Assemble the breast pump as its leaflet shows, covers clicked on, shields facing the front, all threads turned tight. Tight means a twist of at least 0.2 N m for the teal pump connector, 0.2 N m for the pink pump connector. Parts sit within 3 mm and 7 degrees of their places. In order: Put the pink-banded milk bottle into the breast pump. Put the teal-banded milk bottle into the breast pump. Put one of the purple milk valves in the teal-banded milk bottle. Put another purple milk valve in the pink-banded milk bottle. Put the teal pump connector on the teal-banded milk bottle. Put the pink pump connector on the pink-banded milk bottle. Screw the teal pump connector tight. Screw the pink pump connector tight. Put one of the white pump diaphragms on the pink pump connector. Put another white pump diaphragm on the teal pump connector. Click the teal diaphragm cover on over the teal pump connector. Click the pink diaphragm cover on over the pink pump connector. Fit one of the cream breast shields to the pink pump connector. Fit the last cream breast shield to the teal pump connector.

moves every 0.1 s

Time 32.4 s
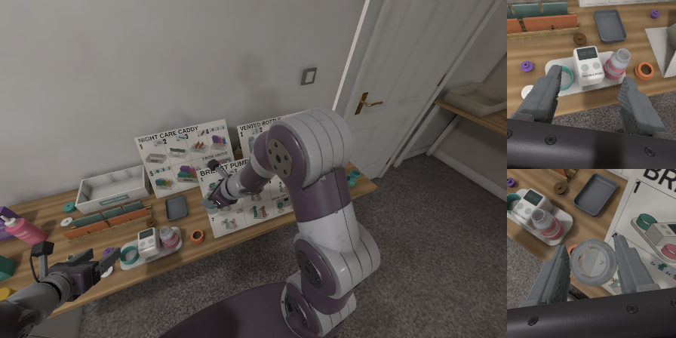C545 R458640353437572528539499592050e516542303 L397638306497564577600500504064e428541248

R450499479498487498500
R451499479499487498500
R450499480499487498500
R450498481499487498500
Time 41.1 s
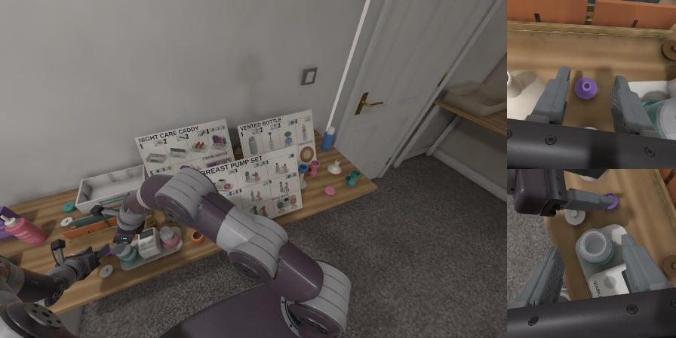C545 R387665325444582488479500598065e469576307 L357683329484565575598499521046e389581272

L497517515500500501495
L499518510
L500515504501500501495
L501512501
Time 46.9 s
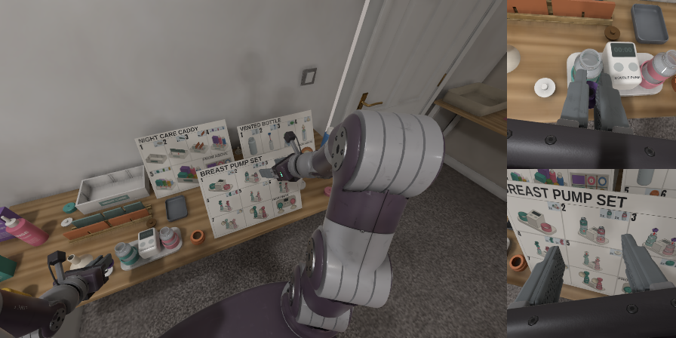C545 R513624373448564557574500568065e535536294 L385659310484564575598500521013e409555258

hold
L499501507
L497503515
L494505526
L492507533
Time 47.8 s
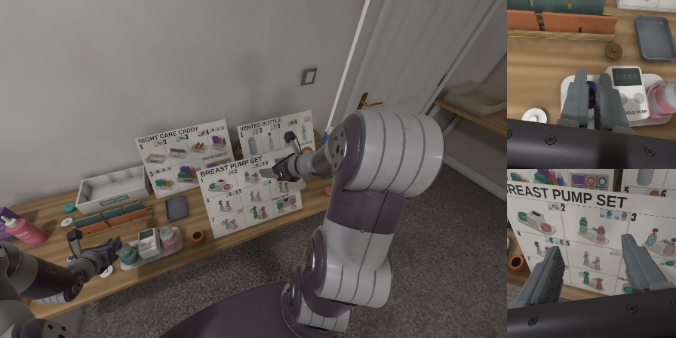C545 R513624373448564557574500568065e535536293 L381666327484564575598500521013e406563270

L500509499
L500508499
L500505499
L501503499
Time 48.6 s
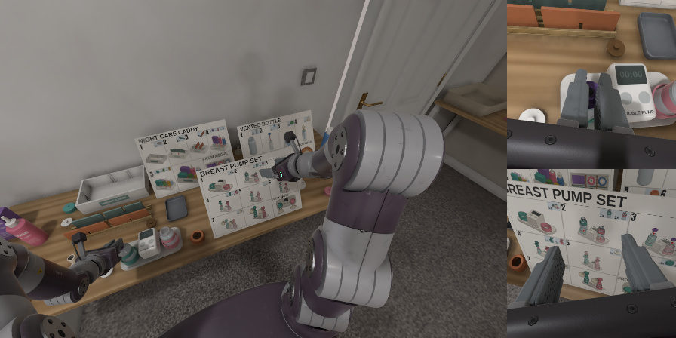C545 R513624373448564557574500568065e535536294 L380669328484564575598500521013e404566272

L501501499500500500513
L501500499
L500495499
L501490497
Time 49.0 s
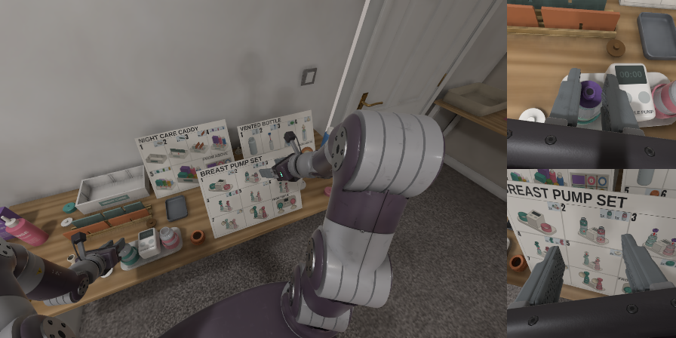C545 R513624373448564557574500568065e535536293 L381668327484564575598500521026e405566272

L502483494
L502477491
L503474487
L504473483
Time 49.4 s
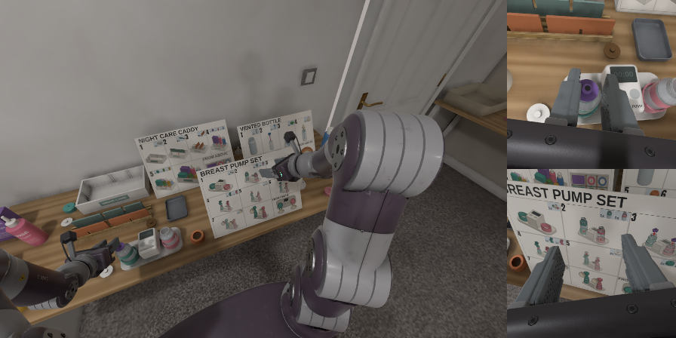C545 R513624373448564557574500568065e535536294 L382659323483564575598500522026e409558267

L503478485
L502485489
L501492494
hold
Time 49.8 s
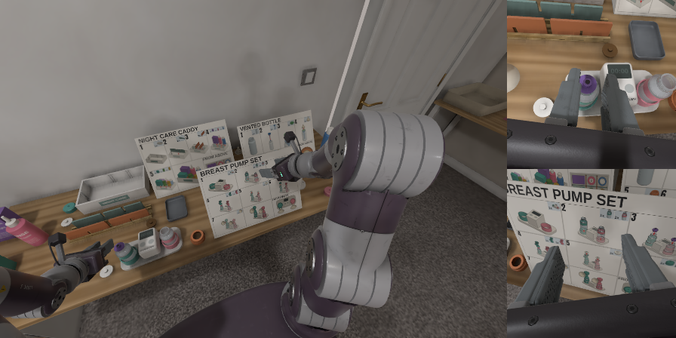C545 R513624373448564557574500568065e535536294 L382654319483564575598500521026e413553261

hold
L501500508500502500500
L502499518500503500500
L503499533501506500500
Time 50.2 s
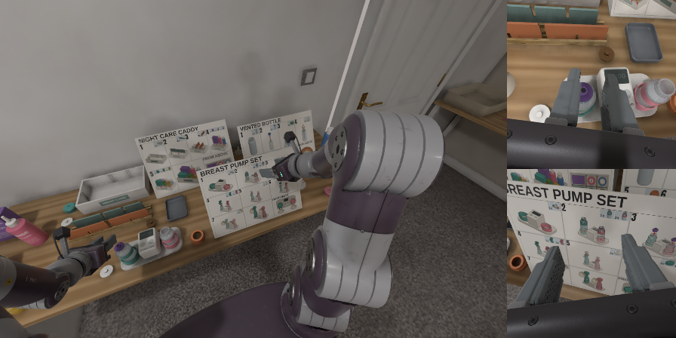C545 R513624373448564557574500568065e535536294 L383654325486564576598500518026e413553264

L505500544501509500507
L508501551501512500500
L512502553502513500507
L517502553502513500500
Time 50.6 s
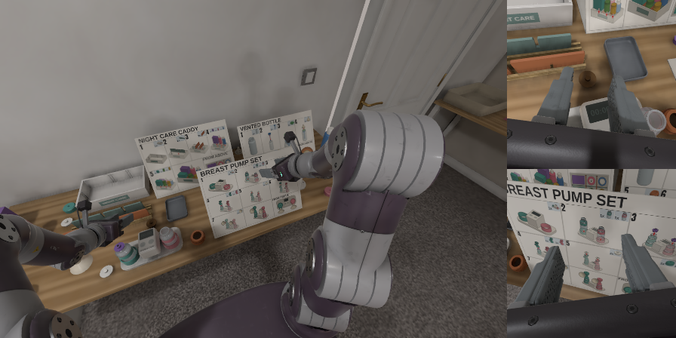C545 R513624373448564557574500568065e535536293 L386655347499563578600500501040e411558275

L521503552502513500507
L525504550502514500500
L528505548502514500506
L532505546502514500500
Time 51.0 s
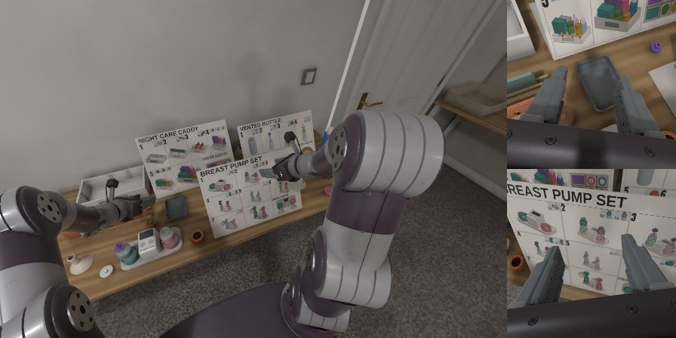C545 R513624373448564557574500567065e535536293 L397657368515562577598500481053e411565288

L535506544503514500503
L538507542503514500500
L540508539502513499500
L543509536502514499500
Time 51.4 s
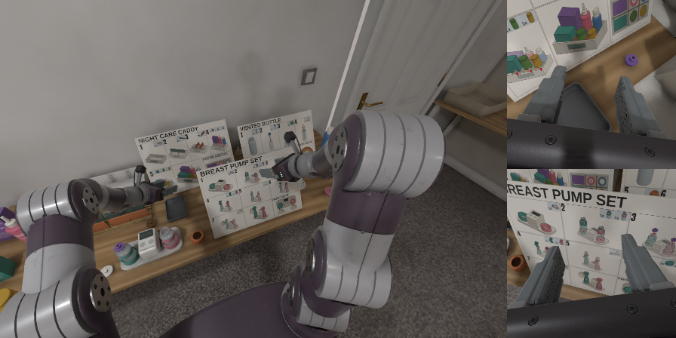C545 R513624373448564557574500567065e535536293 L413661387531560574592500461056e415575300

L545509533502514499500
L547510530502513499500
L548510527502512500500
L547510524501511500500
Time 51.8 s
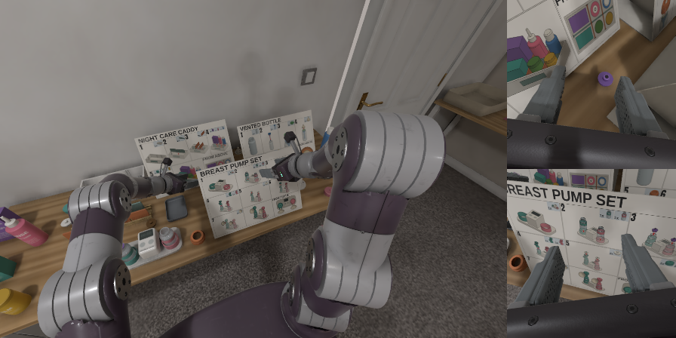C545 R513624373448564557574500567065e535536293 L433666400545558568583500444056e422586309

L544509521501508499500
L535507515501505499500
L523504508
L511501503501501500500
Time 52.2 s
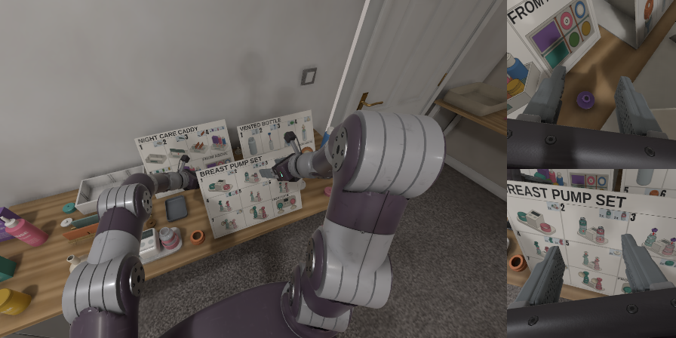C545 R513624373448564557574500568065e535536293 L446669406550558565579500439056e428593314

hold
hold
hold
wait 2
L499499498
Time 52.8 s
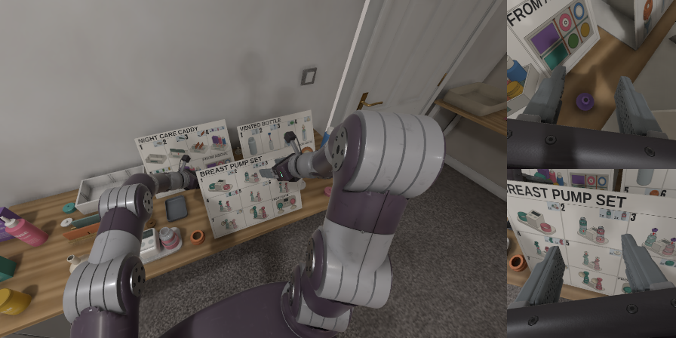C545 R513624373448564557574500568065e535536293 L446669406550558565579500439056e429594314

hold
hold
hold
L501504500500500500495
L503511501
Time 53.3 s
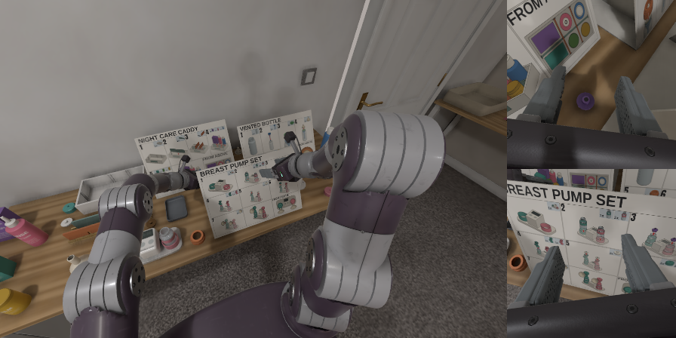C545 R513624373448564557574500568065e535536293 L446670406550558565579500439051e429595315

L505519503501500500495
L506524505
L506528505500500500495
L506528505
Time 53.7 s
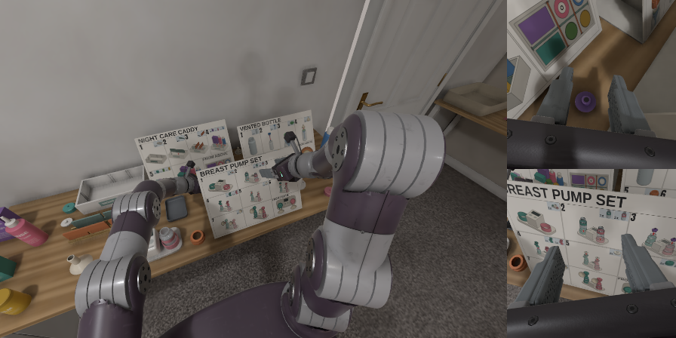C545 R513624373448564557574500568065e535536293 L449680408550558564579500438041e430605317

L504526503500500500495
L502522501
L501517500501499499495
L500513499
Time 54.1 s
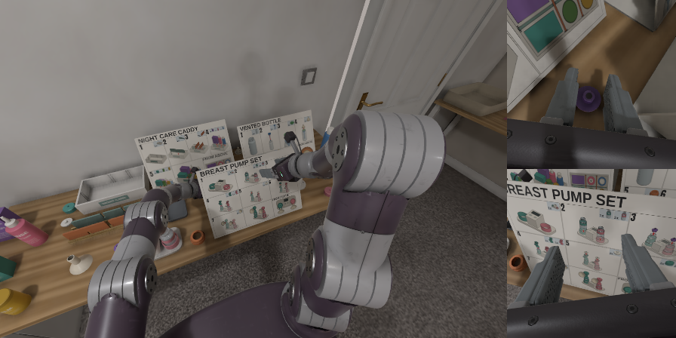C545 R513624373448564557574500568065e535536293 L450690410550557565579500439031e431615318

L500507498501500500497
L500504498
L500501499
hold
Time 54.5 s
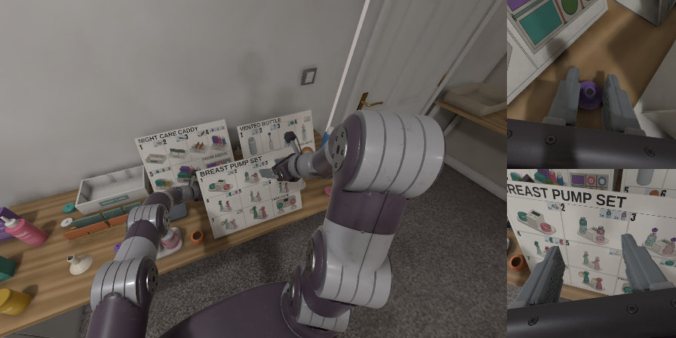C545 R513624373448564557574500568065e535536293 L450693409550557565579500438028e431618318

hold
L499499499500500500495
hold
L500499498500500500495
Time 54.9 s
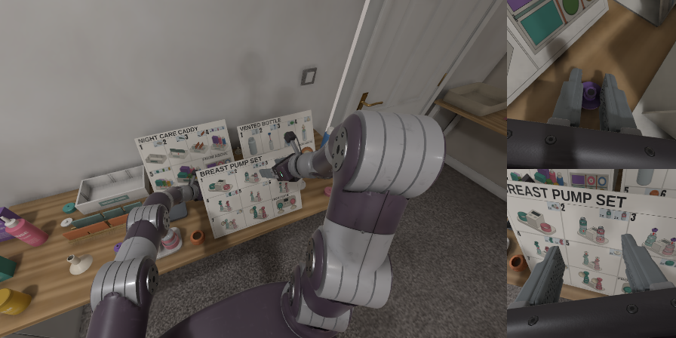C545 R513624373448564557574500568065e535536293 L450693410550557565579500439023e431618318

hold
L500499499500500500495
hold
L500499499500500500496
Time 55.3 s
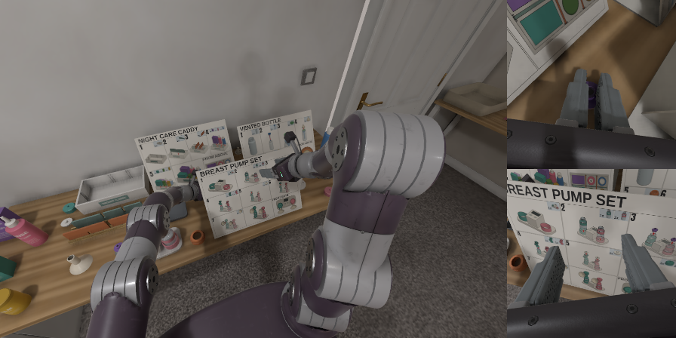C545 R513624373448564557574500568065e535536293 L450693410550557565579500439013e431618318

hold
L500499498500500500496
hold
hold
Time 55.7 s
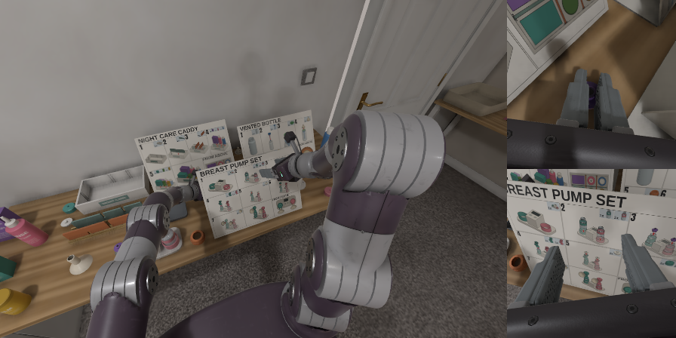C545 R513624373448564557574500568065e535536293 L450693409550557565579500439013e431618318

L500493499500500500505
L499487498
L494479493500499500500
L488474487500498500500
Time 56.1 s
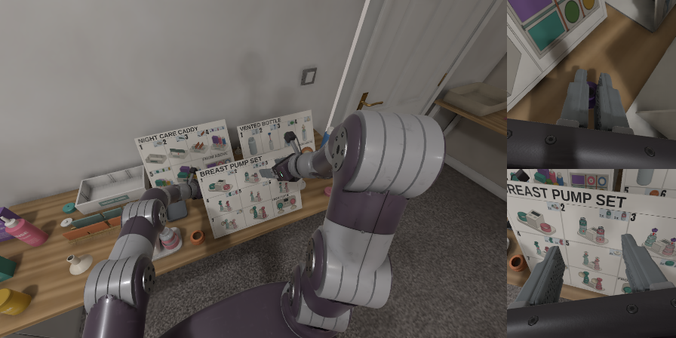C545 R513624373448564557574500568065e535536293 L448687408549557566580500440013e430612317

L479473478500496500500
L471475471500494500500
L467477466500491500500
L464478465499489500500
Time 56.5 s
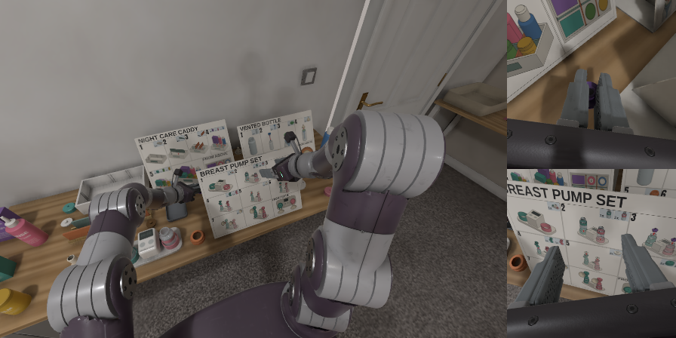C545 R513624373448564557574500568065e535536293 L436677396541557571586501449013e425594311

L463479464499489500500
Re500501501 L463479464499488500500e486465479
L463479464500488500500
L462479464500488500500
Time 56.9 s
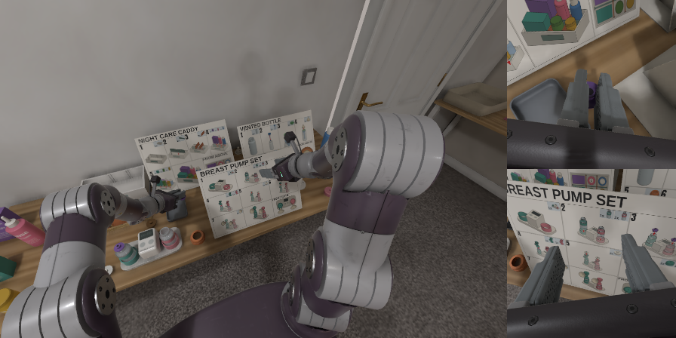C545 R513624373448564557574500568065e535537293 L420668380528557577594501465013e420579302

L462480464499487500500
L463480464499487500500
L462483463500487500500
L461487462500487500500
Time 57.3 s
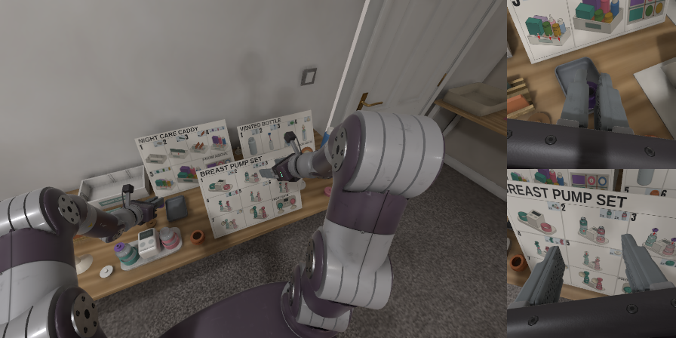C545 R513624373448564557574500568065e535537293 L405660365513557581599500484013e415568290

L461492462500487500500
L460496461499487500500
L459499460499487500500
L458499460500487500500
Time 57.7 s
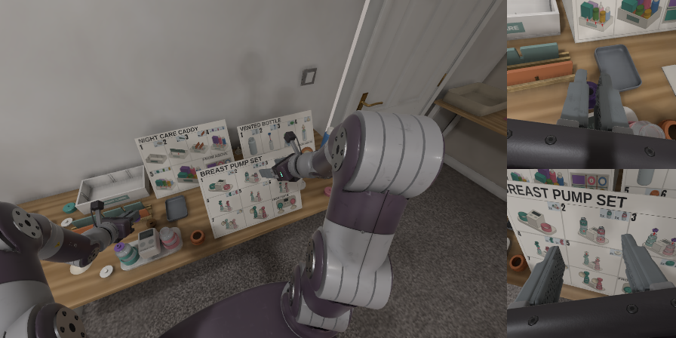C545 R513624373448564557574500568065e535537293 L388659348498557582600500502013e410564280

L459500460500487500500
L460500460500487500500
L460500459500487501500
L459499459499487501500
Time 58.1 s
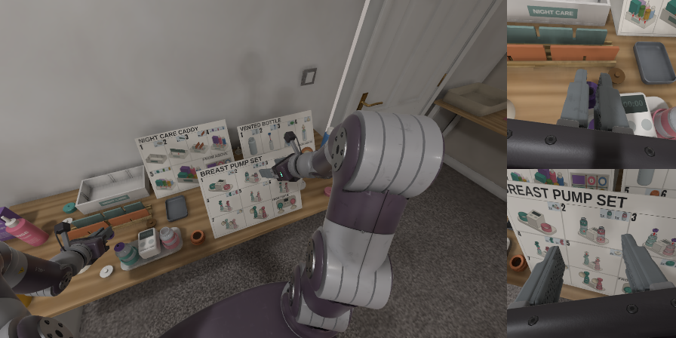C545 R513624373448564557574500568065e535537293 L371659331483557581598500520013e404563270

L459499459499486500500
L459499459500486500500
L459499459500487500500
L460500459500487500500
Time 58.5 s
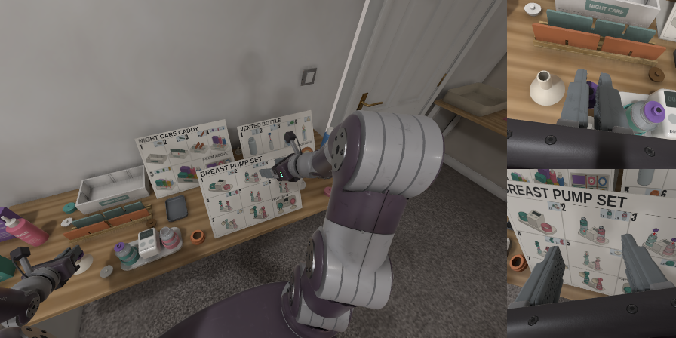C545 R513624373448564557574500568065e535537294 L354659314469557576592499538013e398563261

L460500458500486501500
L459499458500486501500
L459498458499487500500
L460499458499487500500
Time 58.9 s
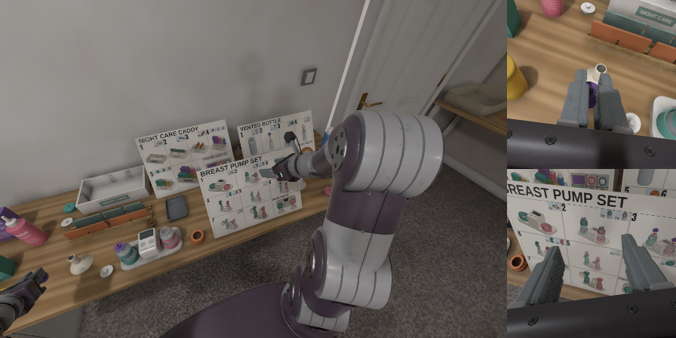C545 R513624373448564557574500568065e535537294 L337659297456557569584499555013e394564252

L460499458500486500500
L460499457500486501500
L460499457499487501500
L460499457499487500500
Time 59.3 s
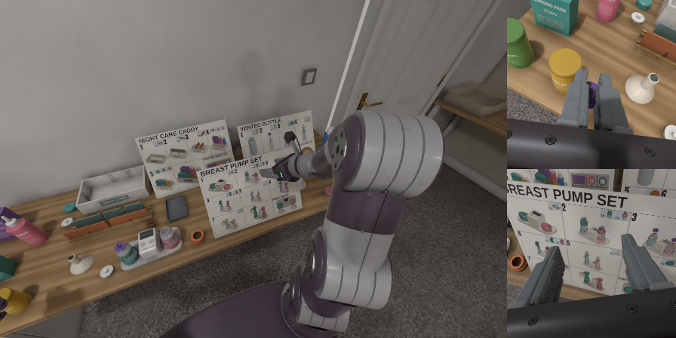C545 R513624373448564557574500568065e535537294 L320659279443557559572500569013e389567244

L461499458500488500500
L461499458500489501500
L463499459500492501500
L467499463500495500500
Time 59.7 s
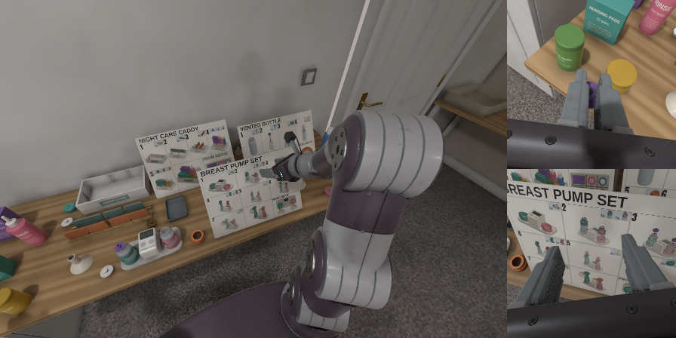C545 R513624373448564557574500568065e535537294 L304660262436557552563499578013e384571236

L474498471
L483498481499498501500
L492498491
hold
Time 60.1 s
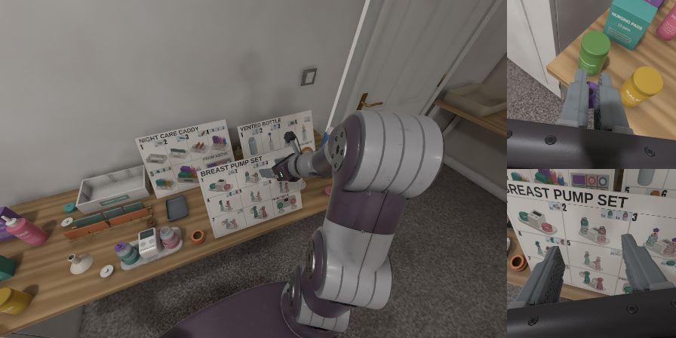C545 R513624373448564557574500568065e536537294 L298659256435557550561500579013e381574232

L501499499
hold
hold
hold
L502498500
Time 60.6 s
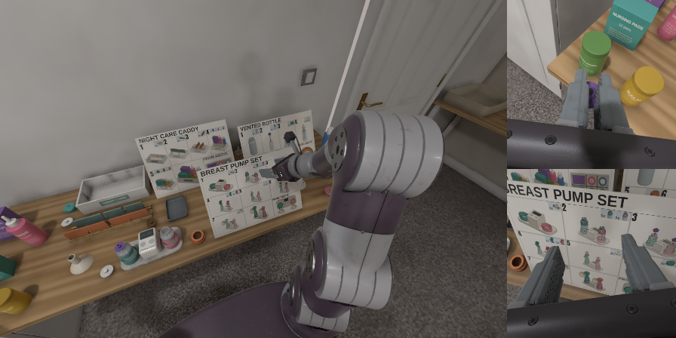C545 R513624373448564557574500568065e536537294 L298660255435557550561500579013e381574232

L502498501
hold
hold
hold
B500498500
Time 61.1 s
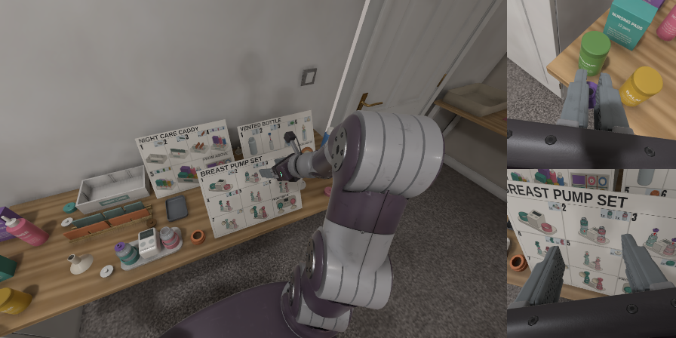C545 R513624373448564557574500568065e535537294 L298659256435557550561500579013e381574232

B501494500
B502487500
B503479500
L504497501500500500500 B504471500
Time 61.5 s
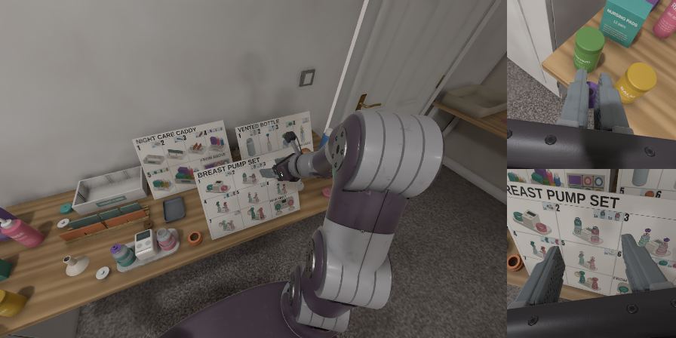C545 R514624374448564557574500568065e537537295 L299660256435557550561500579013e382574233

B505465500
B505458500
B506453500
B507447500
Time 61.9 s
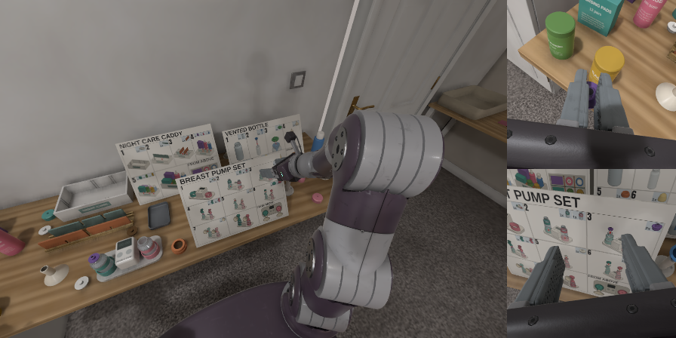C545 R514624374448564557574500568065e536537294 L299660256435557550561500579013e382574233

B508442500
B508438500
B509434500
B509432499
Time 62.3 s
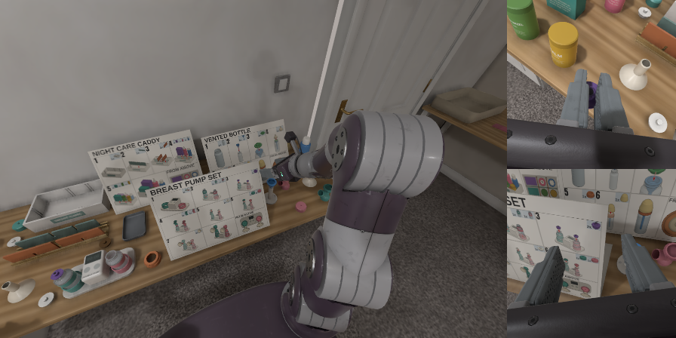C545 R513624374448564557574500568065e536537294 L298659256435557550561500579013e381574232

B510429499
B510427500
B510428500
B510427500
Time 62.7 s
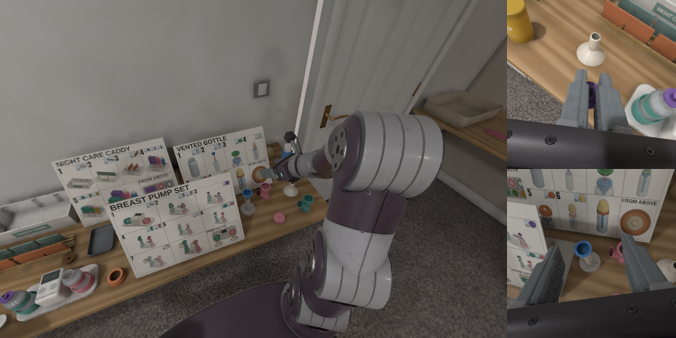C545 R513624373448564557574500568065e536537294 L298659256435557550561500579013e381574232

B509429500
B509431500
B509433500
B509436500
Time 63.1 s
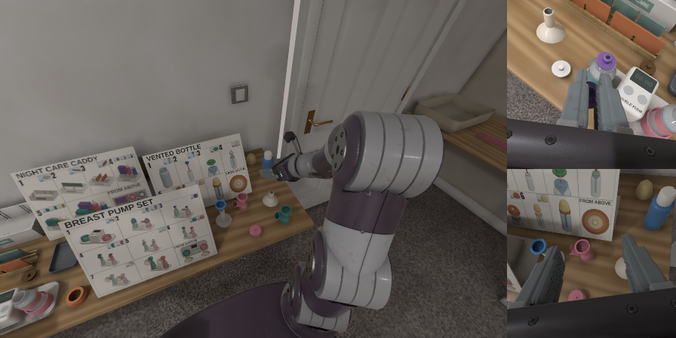C545 R513624373448564557574500568065e535537294 L298659256435557550561500579013e381574232

B508440500
B507445499
B507450499
L499500499 B506455500
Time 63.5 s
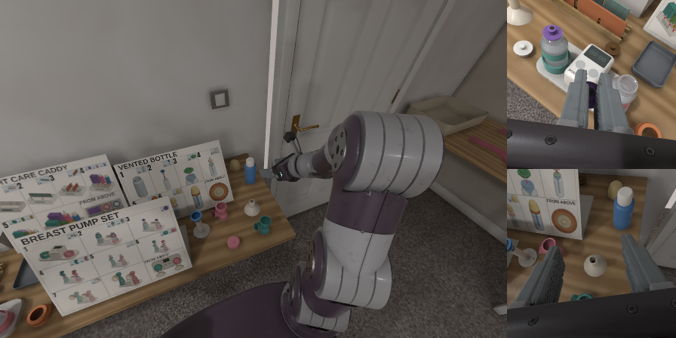C545 R513624373448564557574500568065e535537294 L298659255435557550561500579013e380574232

B505461500
B504469500
B504476500
B502483500
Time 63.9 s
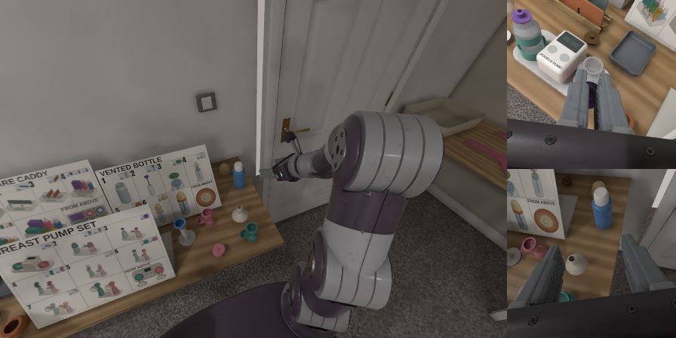C545 R513624373448564557574500568065e534537293 L297659255435557550561500579013e380574232

B501490500
hold
hold
hold
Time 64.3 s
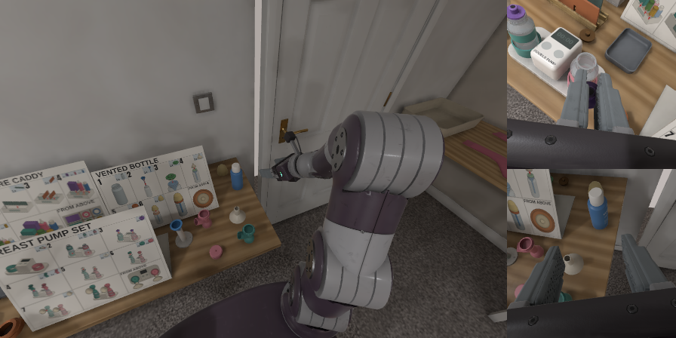C545 R513624373448564557574500568065e535537294 L298659256435557550561500579013e380574232

hold
hold
L502497499
L501496498
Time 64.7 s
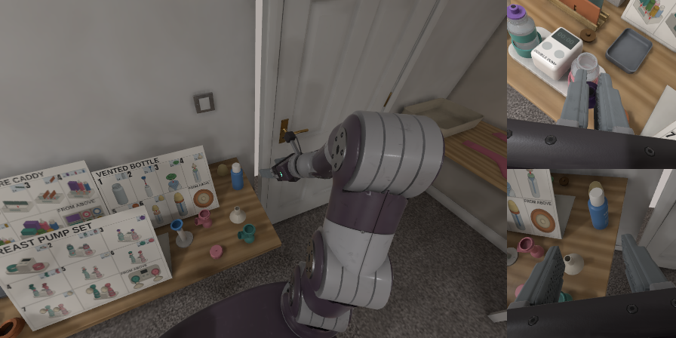C545 R513624373448564557574500568065e535537294 L298659255435557550561500579013e381574232

L500496497
L500496497
hold
hold
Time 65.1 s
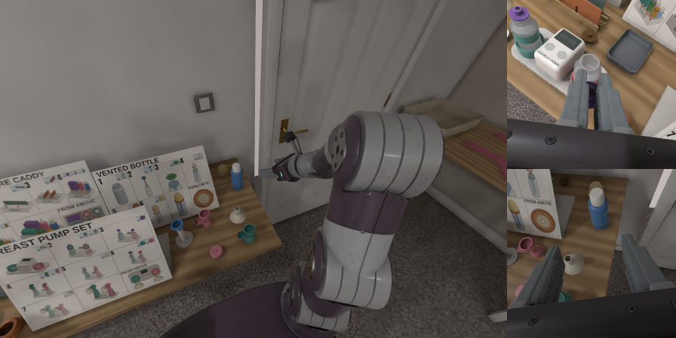C545 R513624373448564557574500568065e535537294 L298658255435557550561500579013e381574232

hold
hold
L495501505
L488503510
L480506517
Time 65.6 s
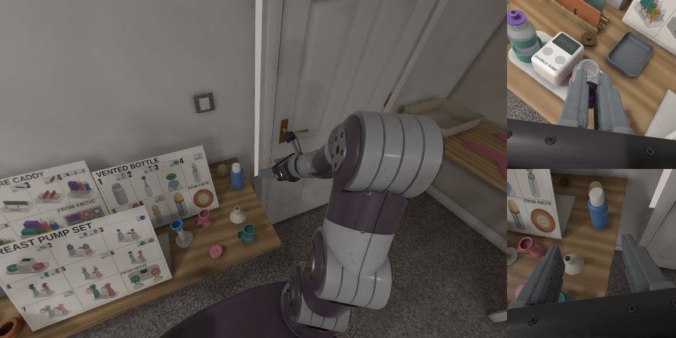C545 R513624373448564557574500568065e535537294 L294659257435557550561500579013e379575233

L474508521
L475510520
L480511516
L489511509
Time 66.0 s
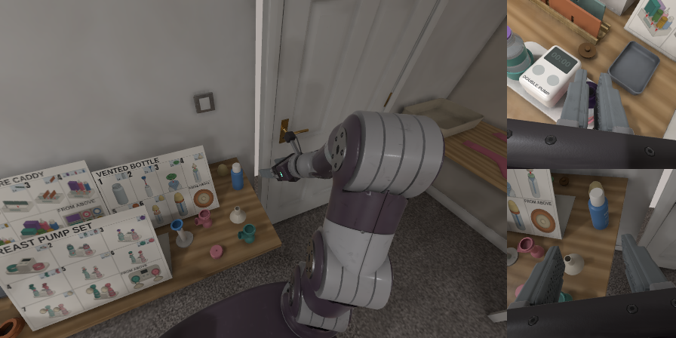C545 R513624373448564557574500568065e536537294 L284665265436558550562500579013e374584237

L497510503
L501509500
L501506499
L501505499
